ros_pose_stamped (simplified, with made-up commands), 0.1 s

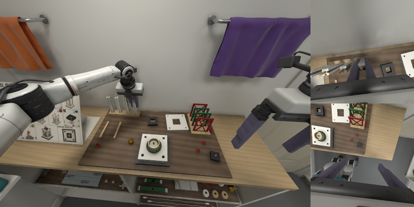R 333 -275 1097, 0 0 -100, 0 -100 0, 128. L 650 168 939, 26 0 -97, -1 -100 0, 18. Base. Head 4 40. Camera 155 7 1375, 76 6 -64, 8 -100 0
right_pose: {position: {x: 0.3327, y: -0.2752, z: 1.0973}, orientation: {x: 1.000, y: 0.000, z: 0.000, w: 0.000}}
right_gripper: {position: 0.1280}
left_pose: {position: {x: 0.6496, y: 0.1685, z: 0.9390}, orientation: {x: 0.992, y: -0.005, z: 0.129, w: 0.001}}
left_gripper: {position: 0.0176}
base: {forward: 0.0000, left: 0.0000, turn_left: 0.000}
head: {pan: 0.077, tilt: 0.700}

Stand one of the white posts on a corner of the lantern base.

left_pose: {position: {x: 0.6496, y: 0.1685, z: 0.9451}, orientation: {x: 0.992, y: -0.005, z: 0.129, w: 0.001}}
left_gripper: {position: 0.0000}
head: {pan: 0.078, tilt: 0.700}
